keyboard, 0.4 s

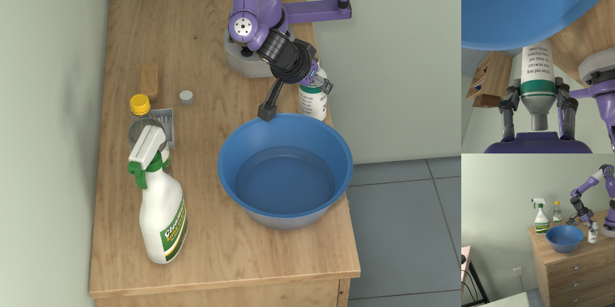R 95 970 967, 36 83 42, -81 4 59, 49. Camera 1085, -4 77 64, 100 6 0

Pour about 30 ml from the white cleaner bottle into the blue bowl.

> d26 r43 s14 k15 e1 l8 x5
